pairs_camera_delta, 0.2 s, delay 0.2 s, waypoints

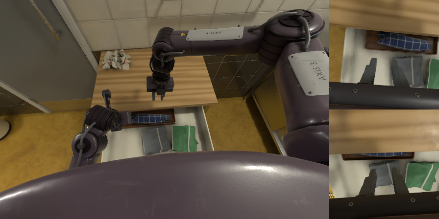R -33 -57 653, -14 51 85, 98 -3 17, 29. L -183 42 601, -1 7 100, 100 -10 2, 29. Base. Camera 784, 0 -47 -88

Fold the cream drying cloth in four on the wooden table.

R: position x=-2 y=+0 z=+0 rotation rx=-0.4 ry=+0.2 rz=+0.1 | L: position x=-2 y=+0 z=+1 rotation rx=-0.1 ry=+0.1 rz=+0.0 | base forward=+63 left=+92 turn_left=-0.2
